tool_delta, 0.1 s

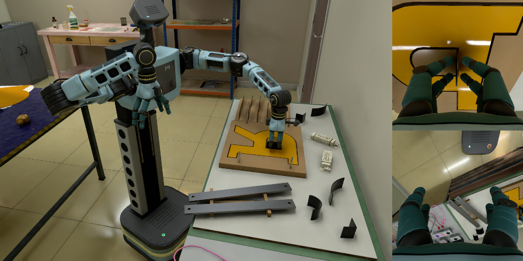R -172 468 915, 0 100 0, 62 0 78, 112, tips 19 -66 131, 19 66 131, -19 66 131, -19 -66 131. L 334 724 1113, 0 100 1, -24 1 -97, 14, tips 19 14 131, 19 -16 131, -19 -16 131, -19 13 131. Base. Camera 794, -2 50 86, 100 3 0

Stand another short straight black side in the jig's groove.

R501500500500500500500r500500500 L500500499500500500502t500502500i500500500m500500500r500503500 B500500500
